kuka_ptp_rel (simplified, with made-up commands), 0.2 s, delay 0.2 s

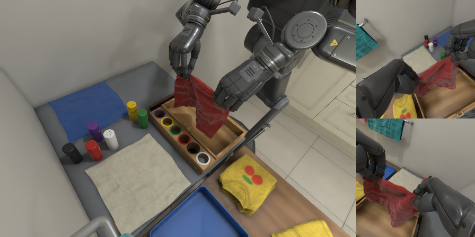R joints 47 11 -49 108 27 -86 51, 468 57 253, 1 28 -96, 97 25 8, 0, tips 15 48 121, 22 57 125, 4 57 124, -13 53 122, -28 55 109. L joints 72 60 -75 123 56 -71 76, 441 190 256, -5 -25 -97, -99 -9 7, 0, tips 15 -47 121, 17 -59 126, 4 -54 124, -12 -51 122, -28 -53 109. Torso joints 397. Base. Camera 755 425 608, -37 -50 -78, -86 50 8

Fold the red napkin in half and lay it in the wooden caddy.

R: PTP_REL {A1 2.35, A2 0.27, A3 -0.89, A4 -0.61, A5 1.27, A6 -0.23, A7 1.90}
R: SET_index({index_x 0.2, index_y -1.0, index_z -0.8})
L: PTP_REL {A1 1.60, A2 -0.53, A3 0.59, A4 -0.90, A5 1.63, A6 -1.60, A7 -1.09}
L: GRIP(0.1)
